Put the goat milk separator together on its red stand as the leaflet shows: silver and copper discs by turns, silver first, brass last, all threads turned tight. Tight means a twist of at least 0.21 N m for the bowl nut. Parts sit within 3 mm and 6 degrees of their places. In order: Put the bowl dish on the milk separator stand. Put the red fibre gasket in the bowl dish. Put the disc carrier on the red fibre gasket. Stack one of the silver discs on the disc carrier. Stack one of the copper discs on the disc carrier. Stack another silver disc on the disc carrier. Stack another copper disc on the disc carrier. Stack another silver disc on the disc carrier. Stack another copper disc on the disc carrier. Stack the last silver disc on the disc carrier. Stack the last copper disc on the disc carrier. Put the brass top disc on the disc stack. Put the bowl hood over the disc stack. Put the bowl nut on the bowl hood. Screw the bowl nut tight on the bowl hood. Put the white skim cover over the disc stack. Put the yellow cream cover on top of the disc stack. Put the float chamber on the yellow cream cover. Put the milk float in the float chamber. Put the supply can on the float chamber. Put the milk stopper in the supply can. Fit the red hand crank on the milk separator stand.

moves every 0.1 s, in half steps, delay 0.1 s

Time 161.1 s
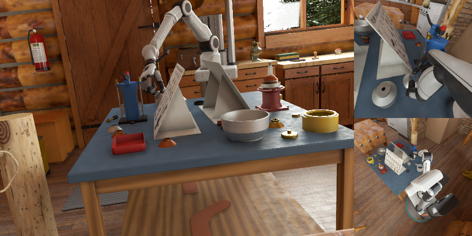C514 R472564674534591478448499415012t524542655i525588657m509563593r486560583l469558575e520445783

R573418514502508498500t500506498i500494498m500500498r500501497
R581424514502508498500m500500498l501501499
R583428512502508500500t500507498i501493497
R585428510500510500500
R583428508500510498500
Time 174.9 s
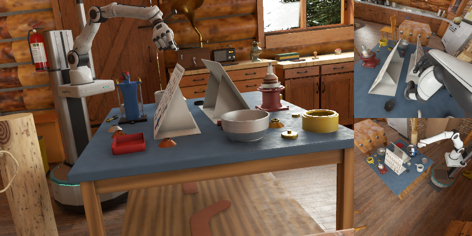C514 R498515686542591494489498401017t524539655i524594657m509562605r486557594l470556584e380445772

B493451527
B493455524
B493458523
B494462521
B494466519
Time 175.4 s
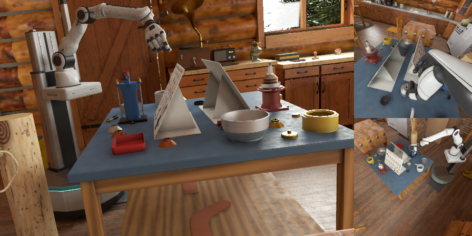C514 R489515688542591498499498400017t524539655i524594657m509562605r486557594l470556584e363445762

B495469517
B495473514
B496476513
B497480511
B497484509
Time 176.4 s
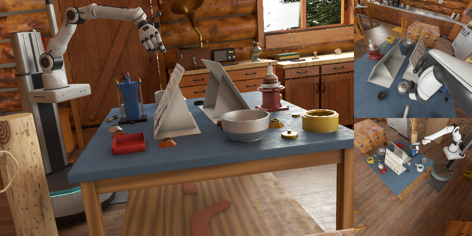C514 R482515690542591501507498400017t524539655i524594657m509562605r486557594l470556584e349445752

B509486508
B514479512
B519473516
B523467519
B526461523
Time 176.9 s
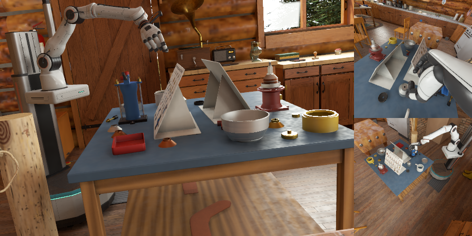C514 R486515686542591503511498401017t524539655i524594657m509562605r486557594l470556584e351445744

B530456526
B533452528
B536448530
B537445532
B538445533
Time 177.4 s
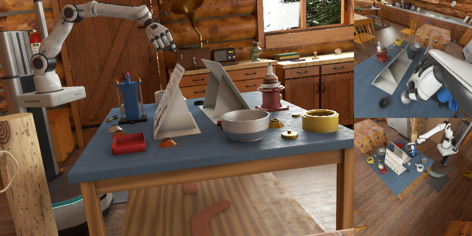C514 R495515676542591507521498402017t524539655i524594657m509562605r486557594l470556584e355445722

B540443534
B540443533
B540442534
B538444533
B536447531
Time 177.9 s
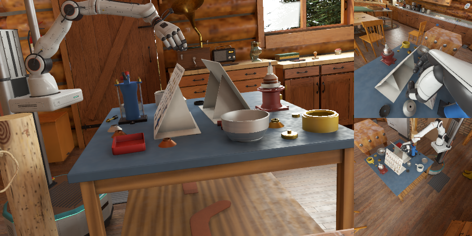C514 R510515666540591513535498406017t524539655i524594657m509562605r486557594l470556584e366445689

B534451529
B532455527
B529458525
B524464521
B520470517
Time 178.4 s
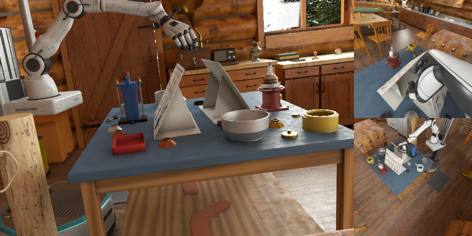C514 R521515660539591517544498410017t524539655i524594657m509562605r486557594l470556584e375445669

B516476514
B511483510
B507489506
hold
hold
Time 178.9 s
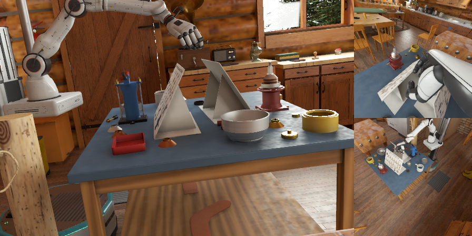C514 R525515659538591518547498412017t524539655i524594657m509562605r486557594l470556584e379445662

hold
hold
hold
R474500478500496500500
R451504453500494500500
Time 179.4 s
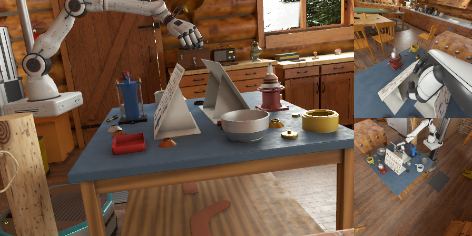C514 R524515658538591518548498412017t524539655i524594657m509562605r486557594l470556584e377444661

R431504433502492500500
R423506423502490500500
R422508417500488502500
R422510413500488502500
R428510411500488502500
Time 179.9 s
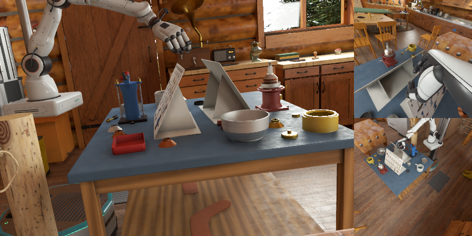C514 R506517640536591522555498417017t524539655i524594657m509562605r486557594l470556584e363433654

R432508410500488502500
R437510406500488502500
R443514404500488502500
R454520409500490502500
R462522416500490502500
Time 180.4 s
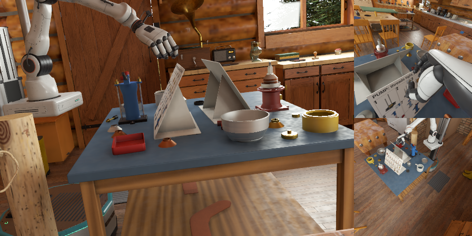C514 R488522613533591527565499424017t524539655i524594657m509562605r486557594l470556584e350427645

R466524416500490502500
R468526416500490502500
R470526414500490500500
R472528406498490500500
R475530397498488500500
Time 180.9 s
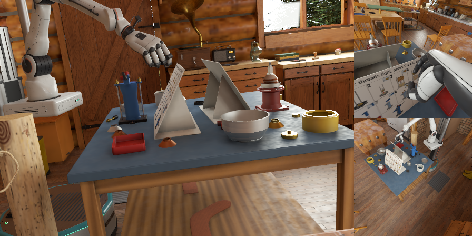C514 R479530589529591530572500431017t524539655i524594657m509562605r486557594l470556584e352430636

R481532397500488500500
R487534397500490500500
R493538396498490500500
R499546402498490500500
R502560414500492500500
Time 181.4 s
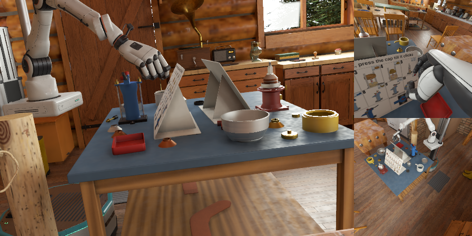C514 R476540561524591533580501440017t524539655i524594657m509562605r486557594l470556584e361441618

R505574423500494498500
R507584429498494498500
R508586435498494498500
R510590439498494498500
R510590441498496498500
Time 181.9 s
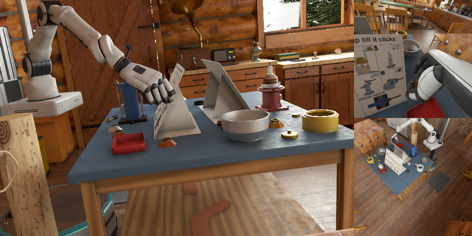C514 R478563541521591535584501446017t524539655i524594657m509562605r486557594l470556584e370462600

R510588443498496498500
R509582449498496498500
R508562465
R504536478498500498500
R503516490
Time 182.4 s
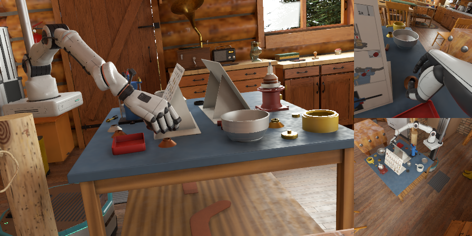C514 R480583529520591536586501450017t524539655i524594657m509562605r486557594l470556584e374484590

R502508496
hold
R500500502
hold
hold
hold
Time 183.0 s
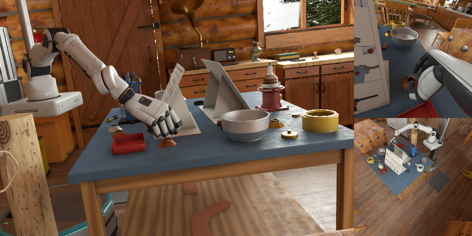C514 R480584528520591535586501449017t524539655i524594657m509562605r486557594l470556584e374486590

hold
hold
R500498504
R500498506
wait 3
R498510500
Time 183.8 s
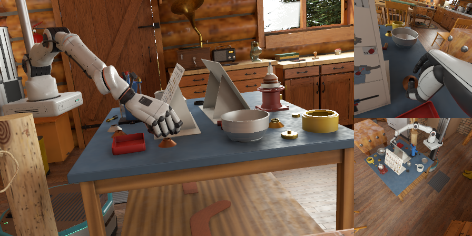C514 R480584528520591535586501449017t524539655i524594657m509562605r486557594l470556584e374485590

R498524500
R498526502
R500518502
R500508502
hold
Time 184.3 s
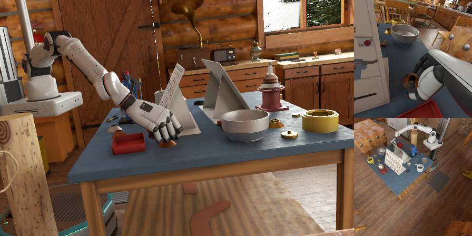C514 R480590528520591536586501449017t524539655i524594657m509562605r486557594l470556584e375489589

hold
Rt501504500i501497500
Rt501507500i501494500
hold
Rt500503500i500494500
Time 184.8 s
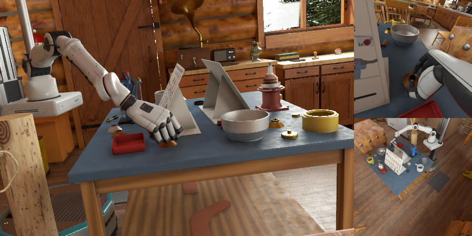C514 R481590528520591535586501449011t525544655i525590657m509562605r486557594l470556584e375489589

Rt500498499i500498499
Rt500500498i501496498m500500498r500500497l500500498
Rt500504497i501495497m500499495r500500496l500500496
Rr500500496l501501496
Rt501507498i501494498m500500495r500500496l501501496
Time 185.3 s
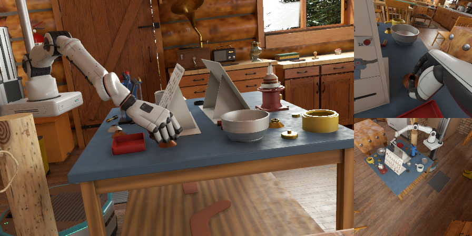C514 R481590528520591535586501449011t524542654i525588656m509561601r486557591l470556581e375489589

Rt501506498i501495498m500500495r499500496l501501497
Rt500504499i500497499m500500496r499500496l500501497
Rm500500496r500501496l500501497
Rm500501498l500501498
R498494502m500502499r500502499
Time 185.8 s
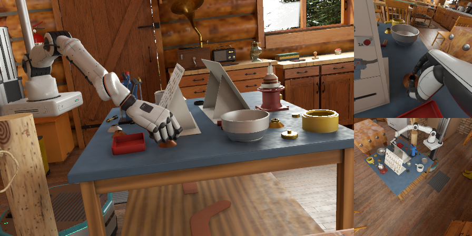C514 R481590528520591535586501449011t524543655i525588657m509561594r486557584l470558576e375489589

R498480502l500500501
R498460502
R497434508
R495414518t501503499m500500501
R496396528
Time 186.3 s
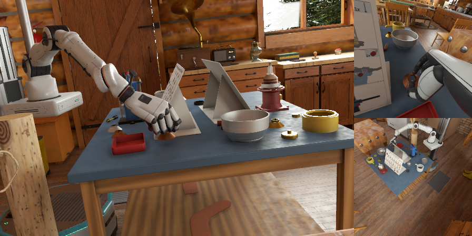C514 R480577530521591535586500449011t524543655i525588657m509563594r486559584l469558576e373479592

R494392534t501504498i501496498m500500499r499500499l501500499
R493392539t501505498m500500498r499501498l501500498
R493396541i501495498m500501497r500501497l500501497
R493396549t501506498i501494498m500501497r500501497
R494406561t500507498m500501497r500501497l500501498
